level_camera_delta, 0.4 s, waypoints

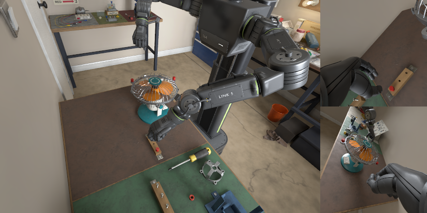R -72 408 877, 0 100 0, -14 0 -99, 0, tips 29 55 85, 17 35 54, 5 34 54, -8 31 50, -18 32 46. L 26 537 402, 0 100 0, 96 0 29, 22, tips 13 -22 104, 20 -57 105, 6 -56 105, -8 -33 55, -18 -33 50. Base. Camera 651, 4 68 73, 100 -6 0

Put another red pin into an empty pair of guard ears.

R500500500t500500500i500500500m500500500r500500500l500500500 L500535501499500500501t500501500m500500500r500500500l500500500 B500500500
